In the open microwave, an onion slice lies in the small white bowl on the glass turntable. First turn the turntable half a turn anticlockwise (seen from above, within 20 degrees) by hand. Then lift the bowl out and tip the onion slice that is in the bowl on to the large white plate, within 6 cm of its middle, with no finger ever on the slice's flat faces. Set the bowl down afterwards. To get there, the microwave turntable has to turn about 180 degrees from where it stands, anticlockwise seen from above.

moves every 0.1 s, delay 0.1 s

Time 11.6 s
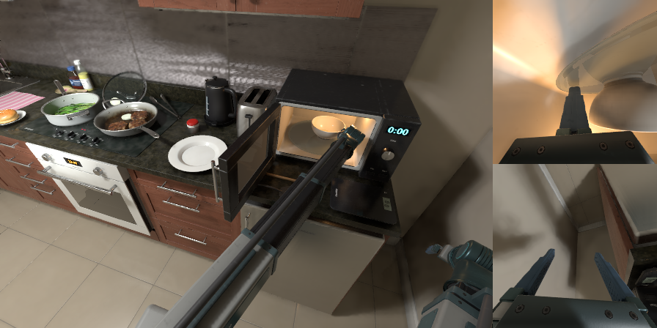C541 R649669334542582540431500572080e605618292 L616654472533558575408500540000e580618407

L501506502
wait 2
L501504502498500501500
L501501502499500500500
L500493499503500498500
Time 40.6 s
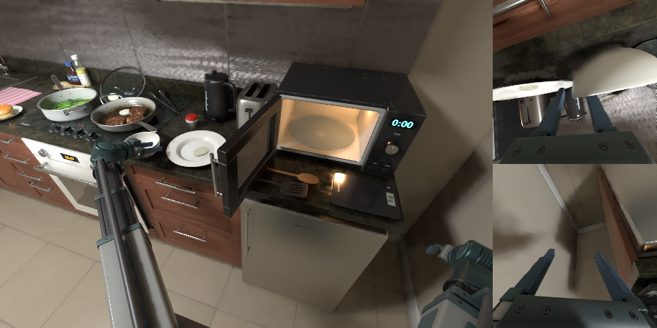C541 R649669334542582540431500572080e605618291 L404645447536544583411487545040e395618375

L490474475511500495515
L486483466506499494500
L483493459501498494534
L483500458497498494500
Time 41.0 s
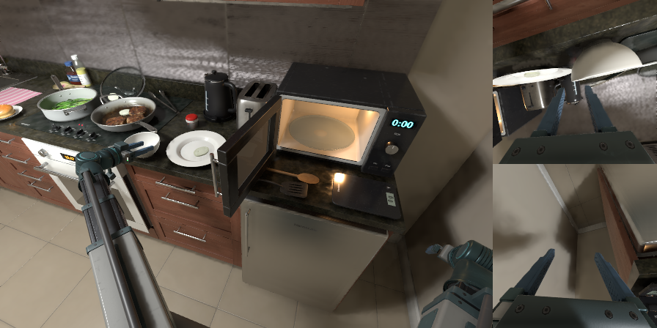C541 R649669334542582540431500572080e605618291 L398639435537533587410490542047e390618360

L484503461495498494533
L488504471495498495500
L493502482497498497500
L497501492
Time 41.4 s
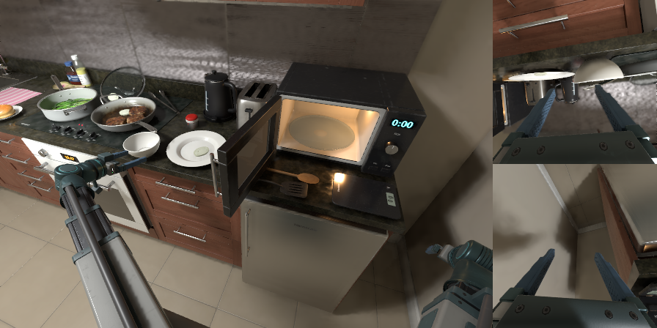C541 R649669334542582540431500572080e605618291 L393640423537536586408499540080e387618350

hold
hold
hold
hold
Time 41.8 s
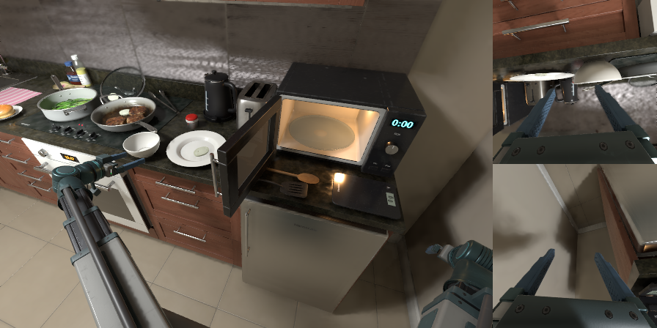C541 R649669334542582540431500572080e605618291 L393641422537536586408499540080e387618350

hold
hold
L500499500
hold
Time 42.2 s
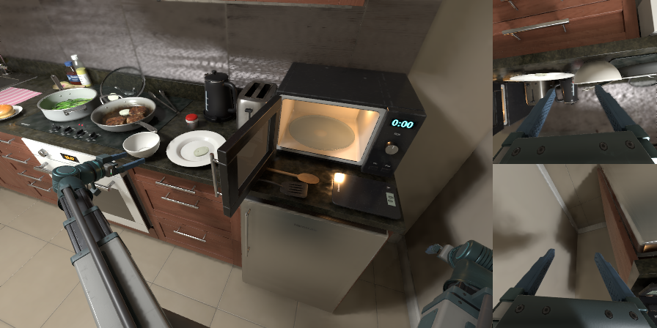C541 R649669334542582540431500572080e605618291 L393641422537536586408499540080e387618350

hold
hold
hold
hold
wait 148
done
